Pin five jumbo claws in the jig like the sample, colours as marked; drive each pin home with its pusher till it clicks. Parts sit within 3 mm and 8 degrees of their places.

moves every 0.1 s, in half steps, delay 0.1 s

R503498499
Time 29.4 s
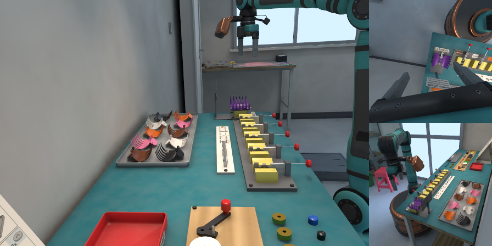C516 R569524579500600500532500405110

R498496492
R492494483499504502460
R481508459500508504460
R464534434500512504460
R452562409498516506460
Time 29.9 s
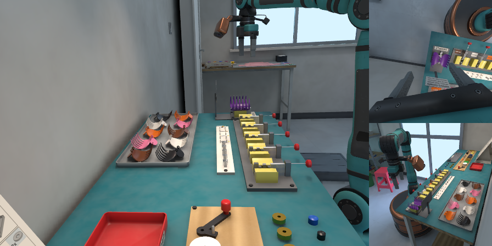C516 R567524576499600500529500404070

R443582394497520508460
R438594386499522509460
R437596383498522511460
R436598382498522511500
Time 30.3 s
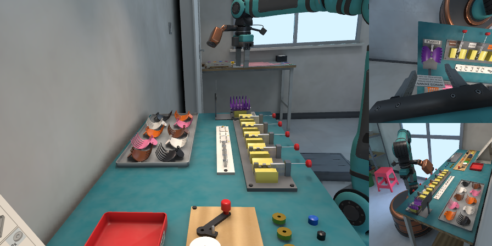C516 R557537559496600499519500402062

R436598382498522511464
R434600381498522511500
R434600381498522511500
R436598382498522511500
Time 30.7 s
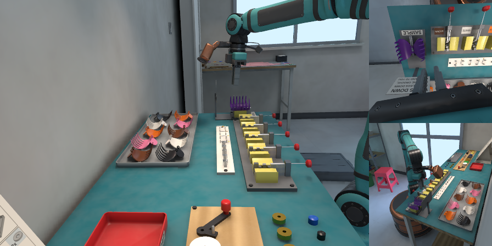C516 R546553541491600500507500400015

R437598383501520510500
R443592394501518510500
R450584408500516507500
R464568431498512506500
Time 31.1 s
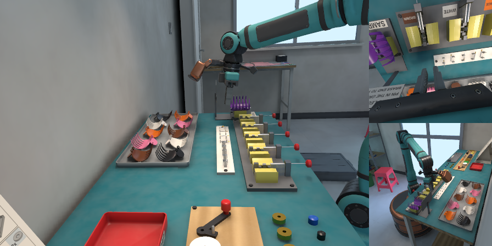C516 R536569523487599501496501400015

R476552456500508504500
R487532475
hold
hold
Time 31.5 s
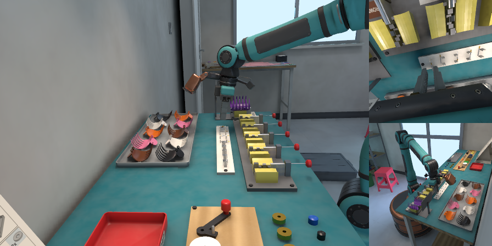C516 R532578516485599502491500400015

hold
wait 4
R504496500
hold
hold
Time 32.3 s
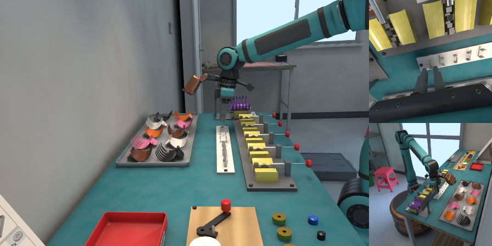C516 R532578516485599502491500400015

hold
R501500498500500500494
R501510498
R499520497499496502500
R501528498
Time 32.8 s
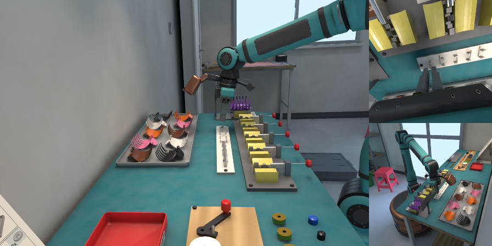C516 R532579516485599502491500400009

R501528498
R501520498
R500512500
hold
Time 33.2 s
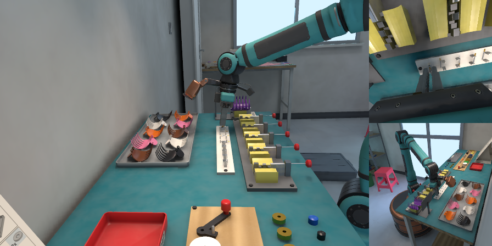C516 R531583516484599501493500400009

hold
hold
hold
R503498499500500500491
hold
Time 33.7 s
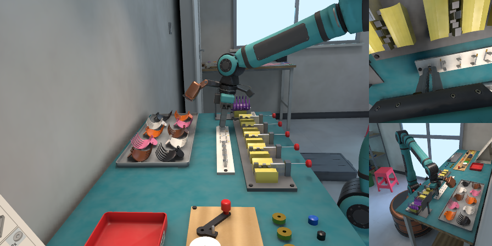C516 R531584516484599501493500400009

hold
hold
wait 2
R503490499
R506478499
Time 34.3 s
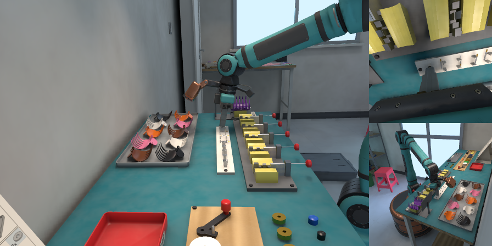C516 R531584516484599501493500400000

R518458502
R537436510
R566428519500502500500
R600434526
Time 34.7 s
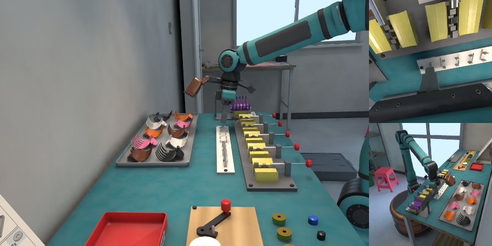C516 R534577517484599501493500400000

R624452533501504498500
R634470537501504498500
R627484535
R612496530501504498500
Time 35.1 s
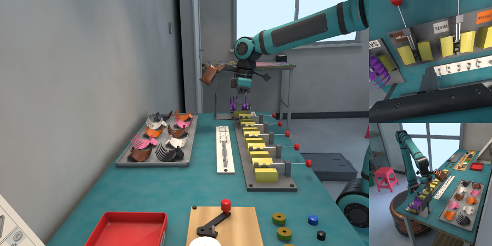C516 R553570522484599501491500400000

R587504523
R561512516
R537512510
hold
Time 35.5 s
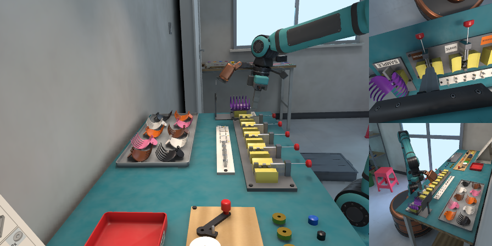C516 R566570525484599501490500401000

R508504503500500500500
hold
hold
hold
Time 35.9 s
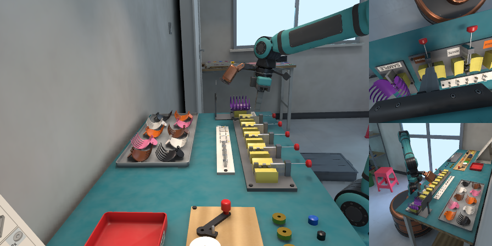C516 R567571526484599501490500401000

hold
R495488497
R483482494500500500515
R453484488
R419494481501500503500
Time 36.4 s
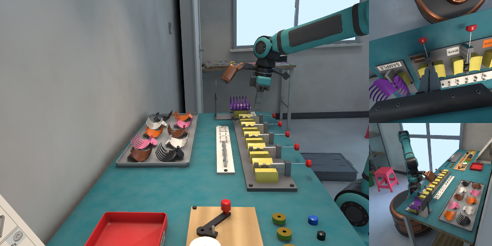C516 R566570525484599502490500401015

R390506474
R370514468501498503500
R364520467501498503500
R366522468500498504500
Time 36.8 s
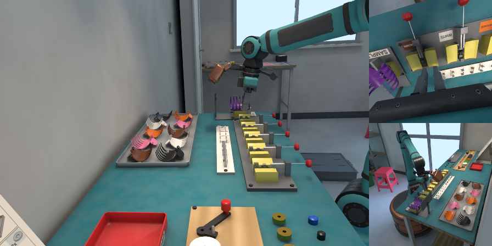C516 R549571521484599502490500401015

R381524470
R402526475
R433524483
R460520488
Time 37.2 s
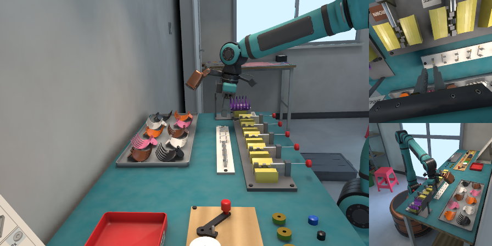C516 R530575517483599502490500400015

R480514494
hold
hold
hold
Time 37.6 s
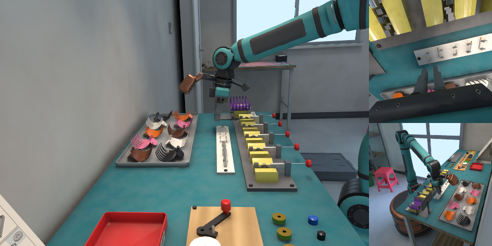C516 R526578516482598502490500400015

hold
R503510499502498501494
R501522498502496501500
R501530498
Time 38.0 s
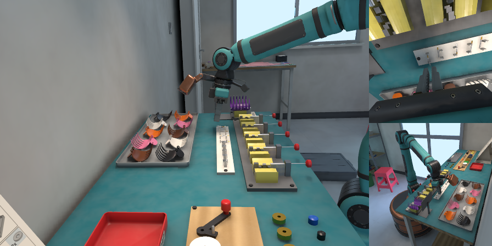C516 R526579516482598502491500400008

R501528498
R503520499
R503512499
hold
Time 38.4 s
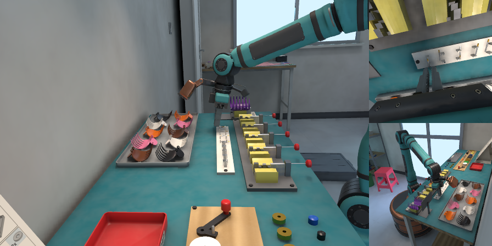C516 R526583516482598502492501400008

hold
hold
hold
R501498498499500502492
hold
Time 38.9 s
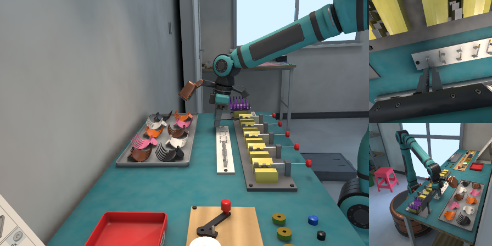C516 R526584516482598502492500400002

hold
hold
R503492499
R504480500
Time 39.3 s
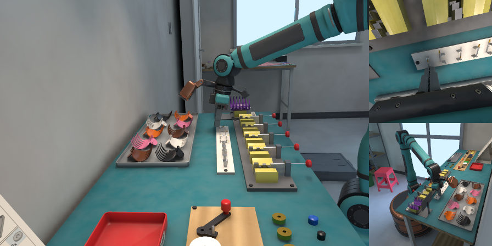C516 R526584516481598501492500400001

R517460504499500497500
R538438511499500494500
R569430519499500490500
R601436528500502486500
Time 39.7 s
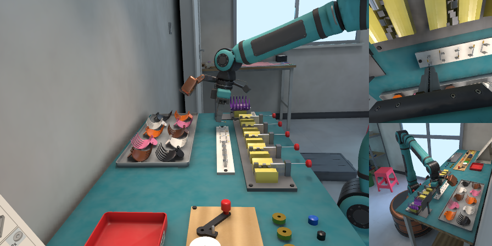C516 R531576518484599501492500400001

R623452534499502483500
R633470538499504480500
R626484537499504480500
R611496531499502483500
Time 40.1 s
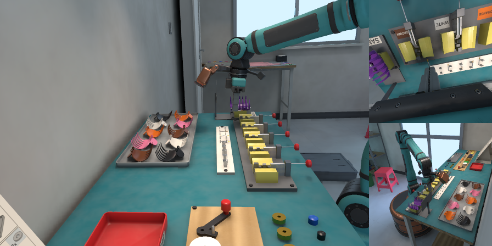C516 R550570523493600500491500400001

R587504523500502486500
R560510515
R535512508
hold
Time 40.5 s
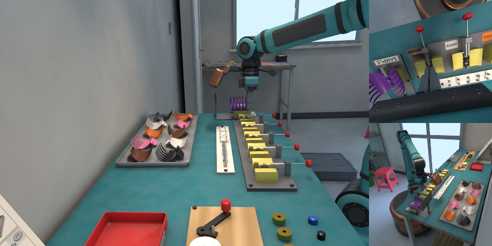C516 R561571526499600500490500401001

R509504501499500497500
hold
hold
hold
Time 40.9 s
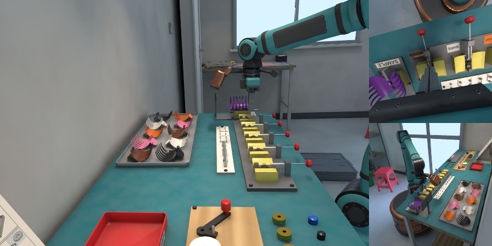C516 R562572526500600500490500401001

R502512501
R502524501
R500532500
R501530498
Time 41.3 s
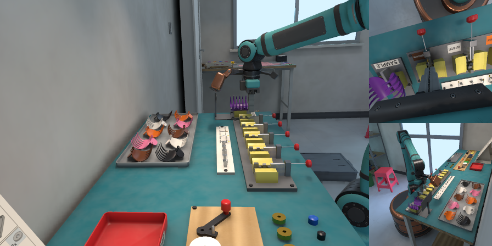C516 R562575527500600500490500401001

R501522498
R503514499
hold
hold
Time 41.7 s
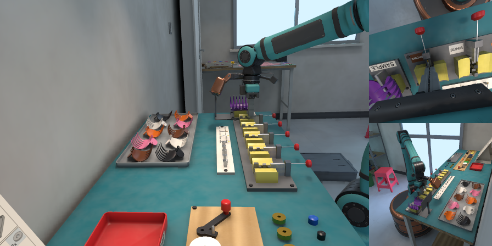C516 R562578527500600500490500401001

hold
R503498499500500500510
R503498499500500500507
hold
hold
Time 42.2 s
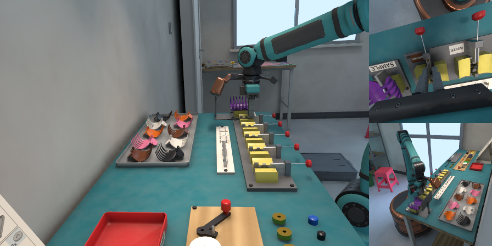C516 R562578527500600500490500401007

R500498500
R498486496
R489476491
R465472470500502500500
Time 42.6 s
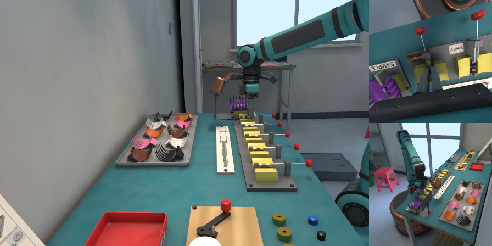C516 R561577526500600500490500401006

R436478449500504500509
R411494431500504500500
R401510421500506500500
R406522425
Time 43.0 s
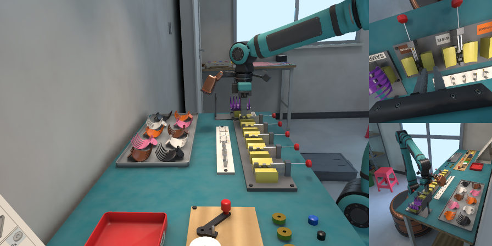C516 R549575517501600500488500401015

R418528435499504502500
R442528453
R465524470
R484516485
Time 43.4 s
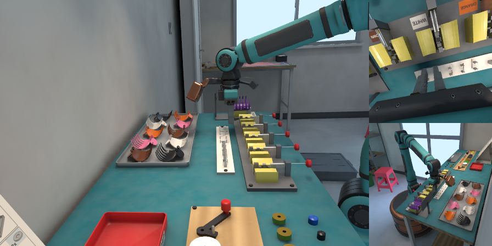C516 R538580509501600500486500401015

hold
R499502497
hold
hold
R501510498502502501494
